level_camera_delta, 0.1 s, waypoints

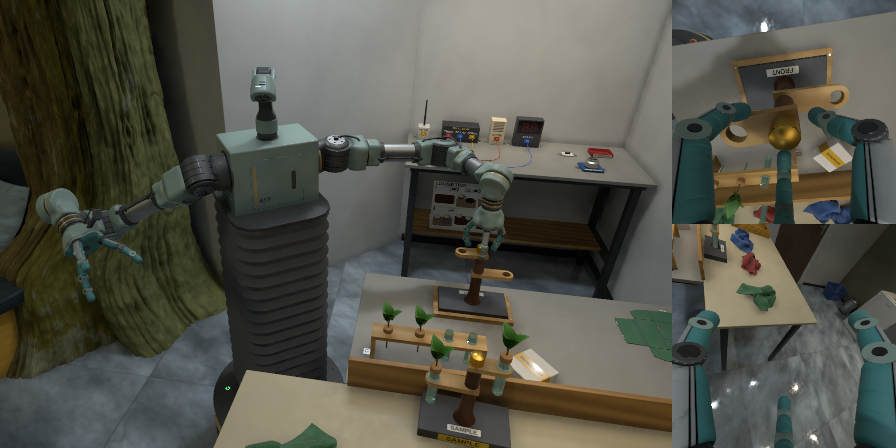R -541 704 951, 66 45 -61, -70 6 -71, 142, tips 0 -82 147, 71 41 147, -71 41 147. L 471 826 1277, 0 100 0, 97 0 23, 68, tips 0 38 147, 42 -24 147, -34 -19 146. Base. Camera 1058, 1 50 86, 100 -2 0

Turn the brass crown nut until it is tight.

R499500500500500500500 L500493500500545500486t500495499i495503499m506503499 B500500500
